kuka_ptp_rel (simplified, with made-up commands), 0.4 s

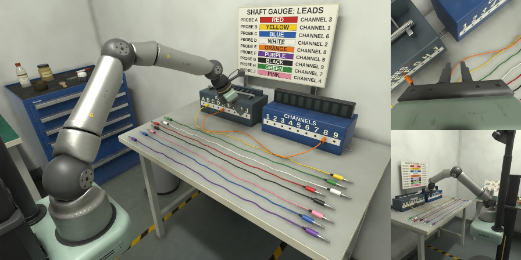R joints -30 47 -45 80 23 39 21, 736 -29 113, 42 -27 -87, -55 -84 0, 22. Torso joints 410. Base. Camera -68 -597 557, 60 64 -47, 70 -71 -7

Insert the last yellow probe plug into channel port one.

PTP_REL {A1 5.73, A2 2.57, A3 -3.81, A4 -1.74, A5 0.79, A6 2.79, A7 6.45}
